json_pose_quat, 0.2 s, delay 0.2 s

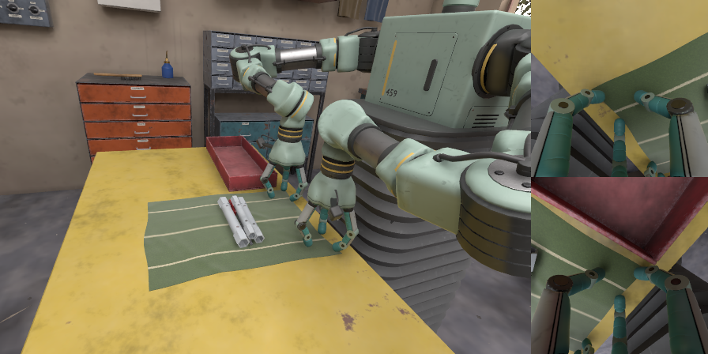R 339 -96 15, 0 0 -100, -100 0 0, 48, tips 0 -32 146, 28 16 146, -27 16 146. L 339 110 15, 0 0 -100, 100 0 0, 49, tips 0 32 146, 28 -16 146, -28 -16 146. Base. Camera 653 512 373, -36 -83 -42, -93 36 8
{"right": {"position": [0.339, -0.096, 0.015], "rotation": [0.001, 0.707, -0.707, -0.001], "gripper": 0.048, "thumb": [0.000, -0.032, 0.146], "index": [0.028, 0.016, 0.146], "middle": [-0.027, 0.016, 0.146]}, "left": {"position": [0.339, 0.110, 0.015], "rotation": [0.001, -0.708, -0.706, 0.001], "gripper": 0.049, "thumb": [0.000, 0.032, 0.146], "index": [0.028, -0.016, 0.146], "middle": [-0.028, -0.016, 0.146]}, "base": [0.000, 0.000, 0.000]}

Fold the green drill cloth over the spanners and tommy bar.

{"right": {"position": [0.338, -0.096, 0.009], "rotation": [-0.001, 0.707, -0.707, -0.001], "thumb": [0.000, -0.032, 0.147], "middle": [-0.028, 0.016, 0.146]}, "left": {"position": [0.339, 0.110, 0.010], "rotation": [0.000, -0.708, -0.706, 0.000], "gripper": 0.036, "thumb": [0.000, 0.027, 0.144], "index": [0.020, -0.012, 0.144], "middle": [-0.021, -0.012, 0.144]}}
